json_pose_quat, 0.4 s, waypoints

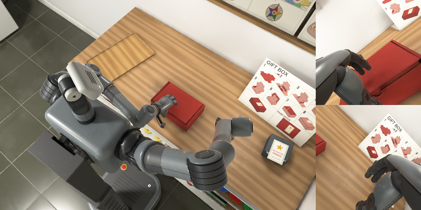R 439 -442 1099, -17 0 -98, 98 -1 -17, 55, tips 17 11 124, 27 82 125, 6 83 124, -16 82 121. L 442 -84 933, 26 -2 -96, -96 8 -27, 71, tips 17 -3 124, 28 -91 125, 6 -91 125, -17 -91 121. Base. Camera -131 -463 2245, 37 30 -88, 58 -81 -3
{"right": {"position": [0.439, -0.442, 1.099], "rotation": [0.060, -0.706, -0.702, 0.064], "gripper": 0.055, "thumb": [0.017, 0.011, 0.124], "index": [0.027, 0.082, 0.125], "middle": [0.006, 0.083, 0.124], "ring": [-0.016, 0.082, 0.121]}, "left": {"position": [0.442, -0.084, 0.933], "rotation": [0.090, -0.672, 0.728, -0.099], "gripper": 0.071, "thumb": [0.017, -0.003, 0.124], "index": [0.028, -0.091, 0.125], "middle": [0.006, -0.091, 0.125], "ring": [-0.017, -0.091, 0.121]}, "base": [0.000, 0.000, 0.000]}

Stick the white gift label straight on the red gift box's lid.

{"right": {"gripper": 0.054}, "left": {"position": [0.454, -0.030, 0.990], "rotation": [0.065, -0.675, 0.731, -0.070], "gripper": 0.075, "thumb": [0.017, -0.001, 0.124], "index": [0.028, -0.092, 0.125], "middle": [0.006, -0.093, 0.125], "ring": [-0.017, -0.093, 0.121]}}
